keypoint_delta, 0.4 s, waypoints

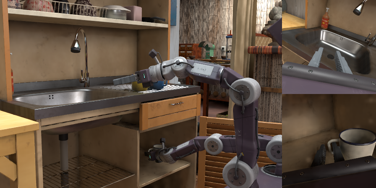R 49 610 1827, -42 24 87, 89 -9 45, 22. L -89 127 1281, -92 24 30, 31 0 95, 38. Camera 651, 0 14 99, 100 -1 0

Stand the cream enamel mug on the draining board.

R499501502519497509481501490 L500500500
